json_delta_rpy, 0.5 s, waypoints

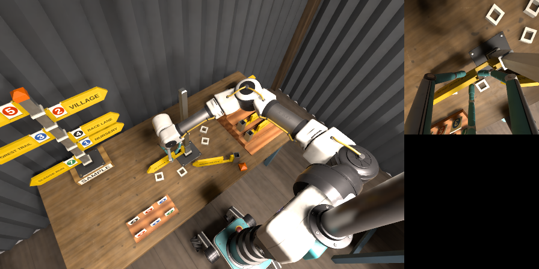R 587 77 96, 0 -5 -100, -87 -49 2, 35, tips 0 -23 199, 21 12 199, -20 12 200. Base. Camera 102 274 1104, 41 -34 -84, -60 -80 3

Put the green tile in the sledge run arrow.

{"arm": {"position": {"x": -26.8, "y": 18.3, "z": 53.2}, "rotation": {"roll": -1.1, "pitch": 0.5, "yaw": 3.9}, "grip": 0.18, "thumb": {"thumb_x": 0.0, "thumb_y": 1.8, "thumb_z": 0.0}, "index": {"index_x": -2.3, "index_y": -1.3, "index_z": -0.1}, "middle": {"middle_x": 3.0, "middle_y": -1.8, "middle_z": 0.0}}, "base": {"forward": 0.0, "left": -0.1, "turn_left": 0.0}}
